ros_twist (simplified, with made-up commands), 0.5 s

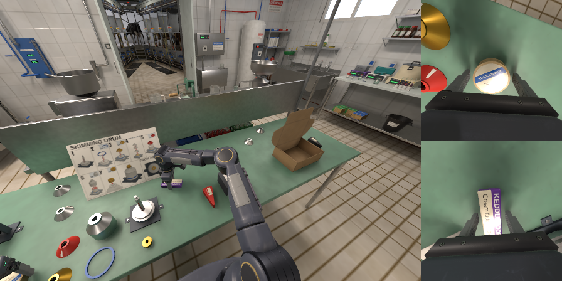R 598 -41 859, 0 0 -100, -92 40 0, 59. L 420 553 862, 0 -1 -100, -21 98 0, 94. Base. Camera 53 -35 1544, 72 -34 -61, -42 -91 0

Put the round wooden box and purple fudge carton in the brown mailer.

right_twist: {linear: {x: 0.000, y: 0.000, z: -0.002}, angular: {x: 0.00, y: 0.00, z: 0.00}}
right_gripper: {position: 0.053}
left_twist: {linear: {x: 0.001, y: 0.000, z: -0.001}, angular: {x: 0.00, y: 0.00, z: 0.00}}
left_gripper: {position: 0.085}
cmd_vel: {linear: {x: 0.000, y: 0.000}, angular: {z: 0.000}}
